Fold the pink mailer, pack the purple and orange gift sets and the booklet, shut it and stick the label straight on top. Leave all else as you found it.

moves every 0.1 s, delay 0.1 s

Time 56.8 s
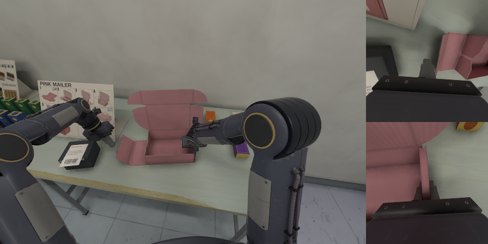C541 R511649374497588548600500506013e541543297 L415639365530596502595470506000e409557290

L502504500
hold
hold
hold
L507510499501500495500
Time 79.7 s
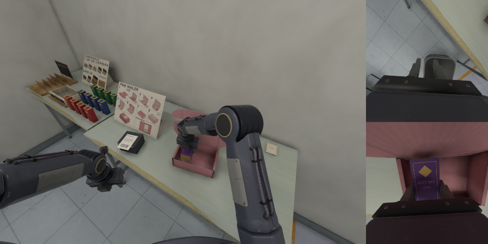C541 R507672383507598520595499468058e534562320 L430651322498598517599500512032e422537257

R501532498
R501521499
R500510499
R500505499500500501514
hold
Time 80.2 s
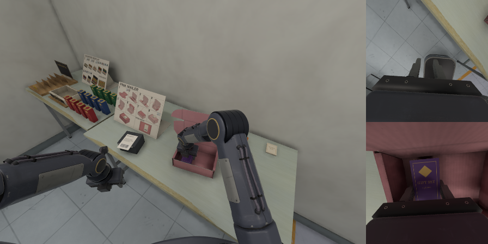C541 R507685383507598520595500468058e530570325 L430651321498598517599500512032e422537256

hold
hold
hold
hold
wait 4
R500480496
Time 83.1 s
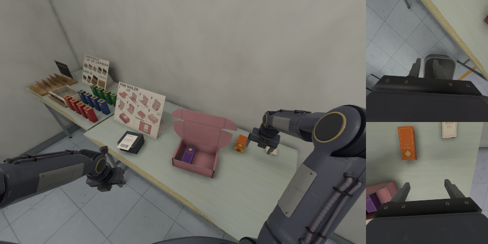C541 R594647372510598518588500453091e575546294 L429651322498598517599500512032e422537257

R515507564500503499500
R504522561501502499500
R494534554501502500500
R491533538
R491525526
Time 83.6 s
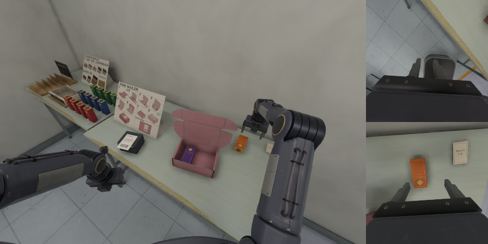C541 R598657402510598517586500449091e574567319 L429651321498598517599500512032e422537256

R494513513
R496506506
R498501502501500499500
hold
hold
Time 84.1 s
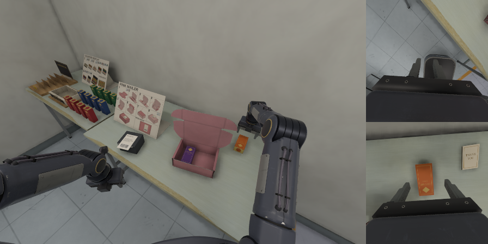C541 R596663408511598518586500449091e572577326 L429650321498598517599500512032e422537256

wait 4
R499499498
hold
R499499499
hold
hold
R497522500500503500500
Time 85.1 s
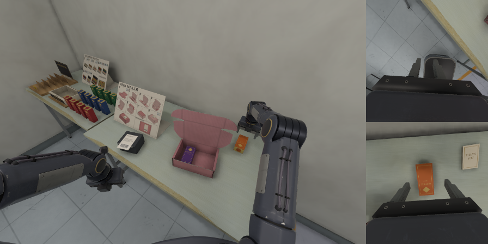C541 R596663408511598518586500449091e572576326 L429651321498598517599500512032e422537256

R495545501500505500500
R496552500500504500500
R499542499
R499529498
R499517499500500500462
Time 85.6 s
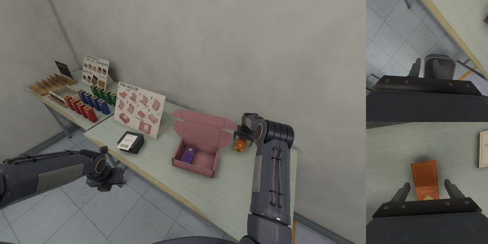C541 R594683408512598517583500444091e571586331 L429650321498598517599500512032e422537256

R500507499
hold
R500499499
hold
hold
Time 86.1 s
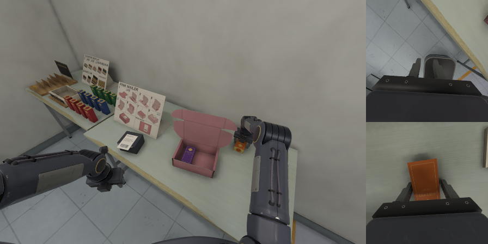C541 R594687408512598517583500444066e572589332 L429650321498598517599500512032e422537256

hold
hold
hold
R500499499500500500493
R500499499500500500504
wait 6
R499479499
R500458498500499500500
R501441493501497500500
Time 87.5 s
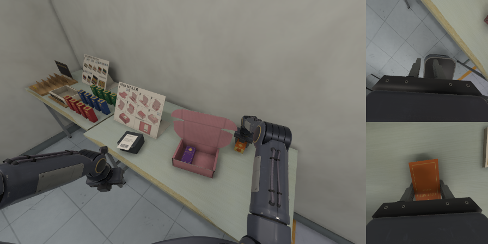C541 R594684408512598517583500444059e571587332 L429651321498598517599500512032e422537256

R502441483500495500500
R505455464500494500500
R508474445499493500500
R504489433499493500500
R497496430500494500500
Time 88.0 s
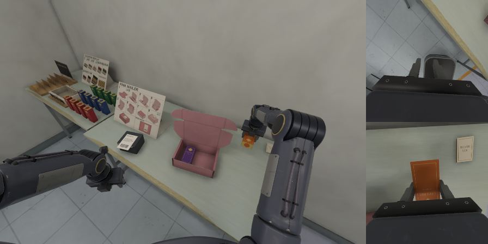C541 R596660395510598519588500452058e574564317 L430651321498598517599500512032e422537256

R488499431500494500500
R481499433499494500500
R475499435499494500500
R469500439499494501500
R455500460499495501500
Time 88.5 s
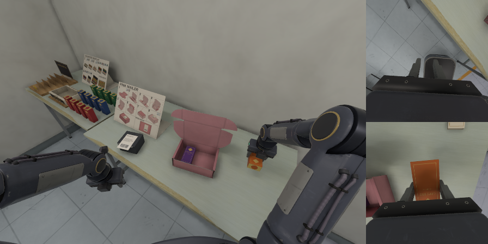C541 R590659360509598520593500462058e575546293 L429651322498598517599500512032e422537257

R442501483499496500500
R438501510e480499515
R439501527
R441500535
R439500536
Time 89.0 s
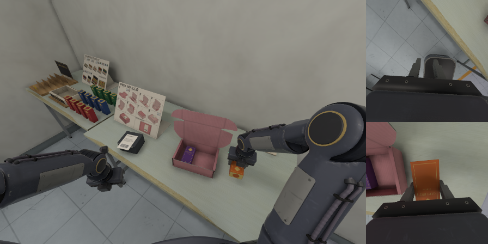C541 R563660355508598519594499467058e566543293 L429651322498598517599500512032e422537257

R441500535
R442500535
R455500527
R469500518
R482499510
